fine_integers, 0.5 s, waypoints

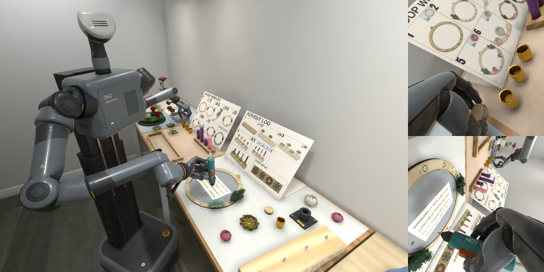R 533 28 143, 75 52 -39, -57 82 0, 33, tips 17 19 124, 26 70 125, 6 69 125, -13 41 61. L 9 669 66, -5 11 -99, -93 -38 1, 30, tips 17 -22 123, 25 -68 125, 6 -69 124, -13 -41 61. Base. Camera 820 -590 680, -40 79 -47, 89 45 -1
53281,2843,14336,-5959,19066,3949,3347,1655,1929,12393,2560,6987,12488,560,6865,12520,-1331,4102,6060,901,66912,6574,-25504,17169,1597,2955,1655,-2236,12344,2543,-6794,12457,560,-6889,12444,-1333,-4145,6137,0,0,0

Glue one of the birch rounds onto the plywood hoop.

53257,2844,14363,-5956,19064,3952,1714,1720,2917,12227,2556,6546,12399,560,6358,12307,-1343,4148,6038,9627,59125,15054,-20287,23704,1290,1458,1692,-2638,12280,2519,-6549,12478,560,-6690,12385,-1318,-4098,6167,7,0,-1
